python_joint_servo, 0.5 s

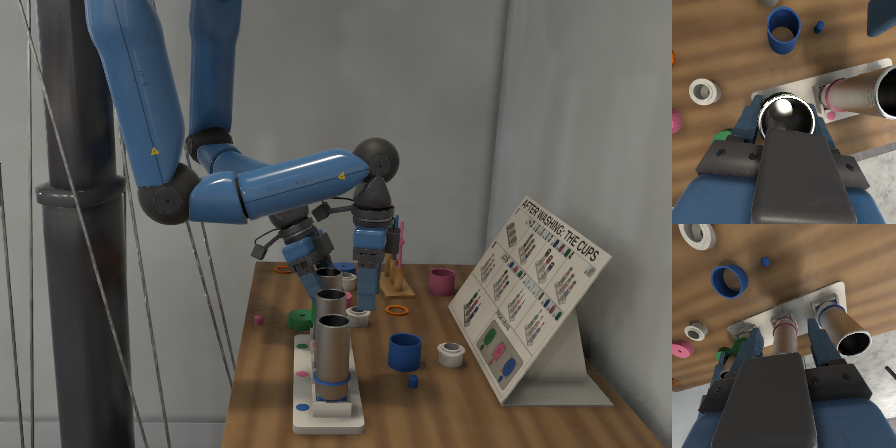R joints -17 4 102 0 -106 16, 441 -103 172, 0 0 -100, 2 -100 0, 65. L joints -47 -17 107 -18 -67 40, 356 11 114, 48 -9 -87, -19 -98 0, 59. Torso joints 818. Base. Camera 558 -1164 586, -16 95 -27, 98 17 3
right.servo_j([-0.301, 0.073, 1.778, 0.001, -1.852, 0.281])
right.gripper.move(0.065)
left.servo_j([-0.825, -0.289, 1.866, -0.320, -1.174, 0.693])
left.gripper.move(0.059)
torso.move(0.818)
base.move(0.000, 0.000, 0.000)

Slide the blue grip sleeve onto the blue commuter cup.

right.servo_j([-0.302, 0.073, 1.780, 0.001, -1.853, 0.282])
left.servo_j([-0.836, -0.298, 1.890, -0.322, -1.193, 0.699])
left.gripper.move(0.073)
